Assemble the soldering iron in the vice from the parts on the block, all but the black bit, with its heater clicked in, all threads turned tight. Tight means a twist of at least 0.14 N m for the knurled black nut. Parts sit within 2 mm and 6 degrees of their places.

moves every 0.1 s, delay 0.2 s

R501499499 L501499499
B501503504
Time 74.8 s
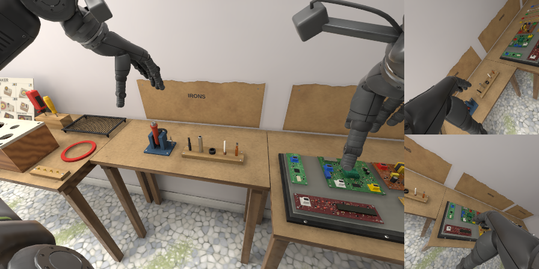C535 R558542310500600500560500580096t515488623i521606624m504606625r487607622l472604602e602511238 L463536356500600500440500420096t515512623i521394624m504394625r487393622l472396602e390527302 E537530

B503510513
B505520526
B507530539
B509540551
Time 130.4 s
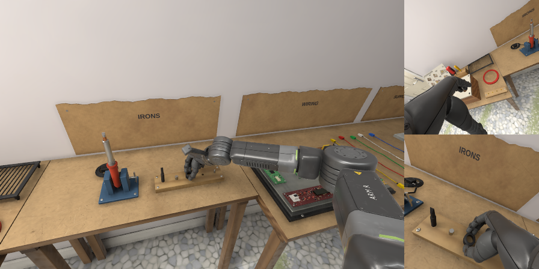C533 R495625382470595492473499596027t515524625i524565626m506569626r490540566l479539559e587565329 L369537241500600500551500414096t515512623i521394624m504394625r487393622l472396602e391528154 E469528

Rm500494500
Rt501506498i499495498m500499499
Rt501511498i499492498m500497498r500500498l500500499
R501501499r500500497l501500497
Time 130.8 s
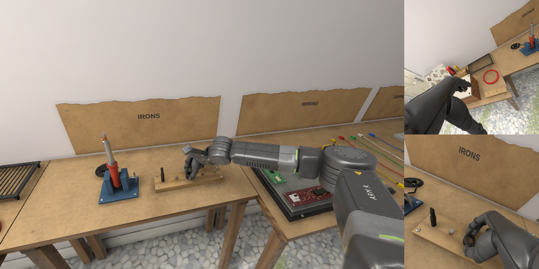C533 R495625382470595492473499596026t515524624i524563626m507565626r490540566l479539559e587565329 L369537241500600500551500414096t515512623i521394624m504394625r487393622l472396602e391528154 E469528

R501494499t501511498m499495498
R501485499t501512498i499493498m499494498r500500497
R500472500t502513498i498492498r500500497l500500498
R500462500500498500500l500500498
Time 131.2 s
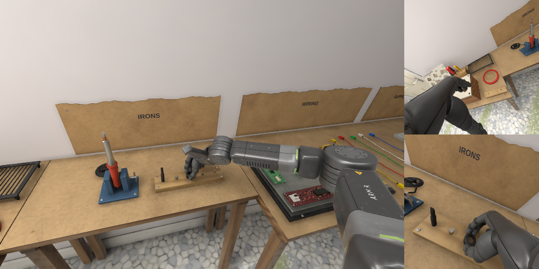C533 R495624381470595492473500596023t514525624i524562626m506565625r490540563l479539557e587565329 L369537241500600500551500414096t515512623i521394624m504394625r487393622l472396602e391528153 E469528

R500453500500494500500r500500497l501501498
R499445500500490500500t501514497l501501498
R498442500500487500500r500501497l500501498
R495443499499486500500e496480503
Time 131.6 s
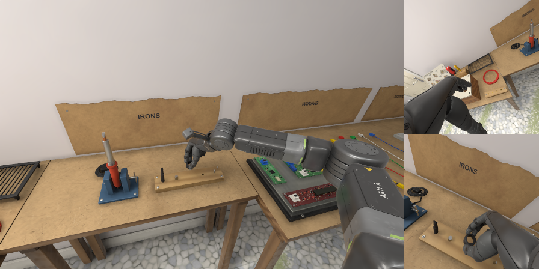C533 R495608381471595491468500595022t515526625i524561626m506565625r490540560l479540554e588561329 L369537241500600500551500414096t515512623i521394624m504394625r487393622l472396602e391528153 E469528

R491443499499486500500
R487443497500485500500r500501498l500501498
R482446495500484500500
R477449494500483500500
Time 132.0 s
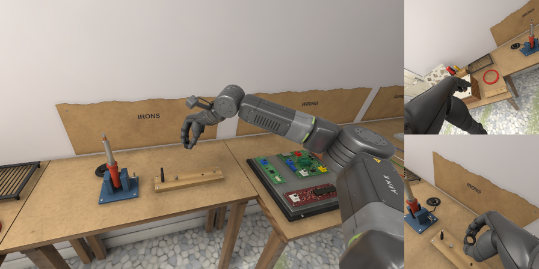C533 R492584381473595484450500587022t514526625i524561626m506565625r490541558l479540553e587553330 L369537241500600500551500414096t515512623i521394624m504394625r487393622l472396602e391528153 E469528

R468455492500483500500i499492497m500495499r499502499
R461461490500483500500e459482512
R453471487500484500500e455483510
R449481486500485500500e452486508
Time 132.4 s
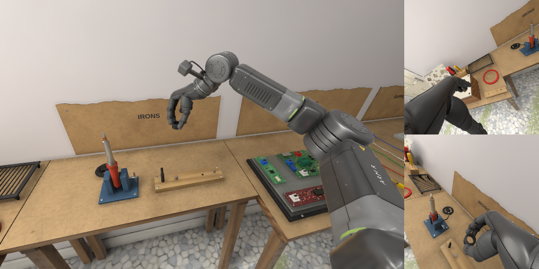C533 R484566378477595479433500574022t514526625i524561626m506565625r490542556l478541551e576547334 L369537241500600500551500414096t515512623i521394624m504394625r487393622l472396602e391528153 E469528

R447490485500486500500
R447497485500487500500
R446498485500488501500
R447500485500488501500
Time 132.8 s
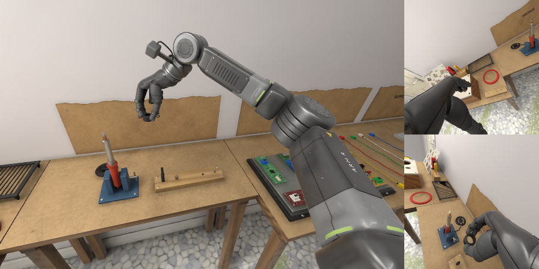C533 R461557372484595474417501556022t514526625i524561626m506565626r490543556l478541551e556541337 L369536241500600500551500414096t515512623i521394624m504394625r487393622l472396602e391528153 E469528

R448504485501488501500
R453508486501489501500
R470512491500493500500
R486513496500497500500
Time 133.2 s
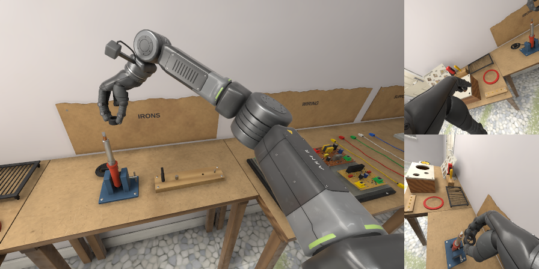C533 R441558366487595472409500542022t514526625i524561626m506565626r490543556l478541551e534540336 L369536241500600500551500414096t515512623i521394624m504394625r487393622l472396602e391528153 E469528

R498508500e499501499
hold
hold
R501500499
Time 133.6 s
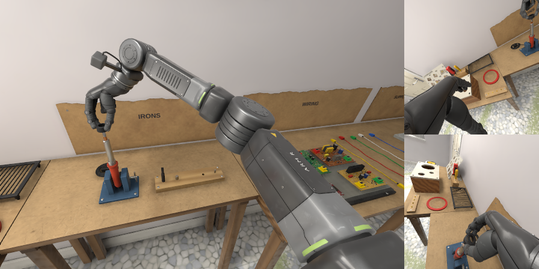C533 R433563364489595471407500536022t514526625i524561626m506565626r490543556l478541551e525542334 L369537241500600500551500414096t515512623i521394624m504394625r487393622l472396602e391528153 E469528

hold
hold
hold
hold
